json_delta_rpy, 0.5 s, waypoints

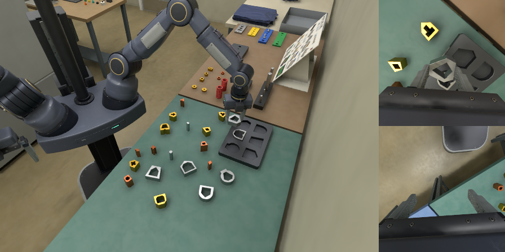R 352 -272 240, 0 0 -100, 0 100 0, 110. L 440 512 78, -1 -1 -100, 51 86 -1, 53. Base. Camera 950 -57 807, -58 38 -72, 55 83 -1

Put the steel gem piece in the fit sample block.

{"right": {"position": {"x": -0.1, "y": 0.3, "z": 0.1}}, "left": {"position": {"x": 13.5, "y": 57.5, "z": -16.9}, "rotation": {"roll": 0.4, "pitch": -0.4, "yaw": -29.9}, "grip": 0.40}, "base": {"forward": 0.1, "left": -0.1, "turn_left": 0.0}}
